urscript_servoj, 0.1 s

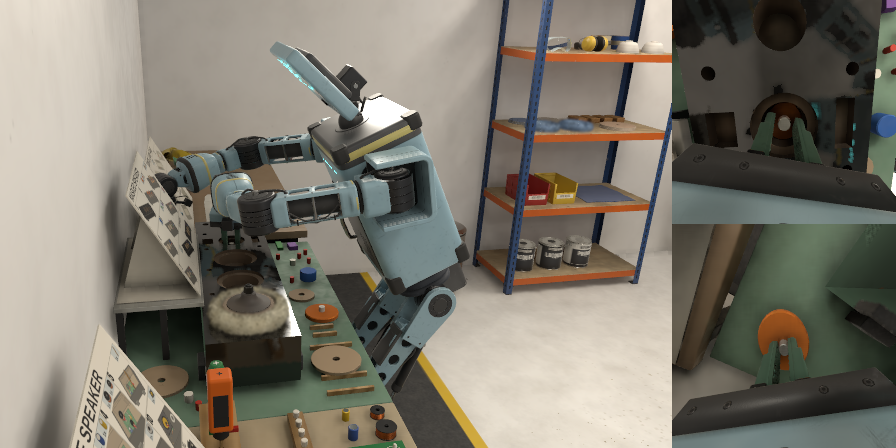R joints 103 36 -94 58 88 -76 -22, 623 -336 51, -1 1 -100, -70 71 1, 13. L joints 105 -3 -91 82 85 -73 159, 428 -149 120, -6 -25 -97, -97 26 -1, 26. Torso joints 423. Base. Camera 556 1639 835, -23 -91 -34, -97 24 3
servoj([1.7947, 0.6340, -1.6336, 1.0208, 1.5323, -1.3253, -0.3865]) # right
rq_move(226) # right
servoj([1.8296, -0.0461, -1.5947, 1.4360, 1.4794, -1.2817, 2.7801]) # left
rq_move(196) # left
set_torso([0.423])
set_base([0.000, 0.000, 0.0000])

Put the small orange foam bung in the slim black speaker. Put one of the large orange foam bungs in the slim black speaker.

servoj([1.7949, 0.6345, -1.6336, 1.0217, 1.5323, -1.3253, -0.3860]) # right
rq_move(231) # right
servoj([1.8405, -0.0421, -1.5834, 1.4454, 1.4876, -1.2943, 2.7850]) # left
set_base([0.000, 0.000, -0.0001])
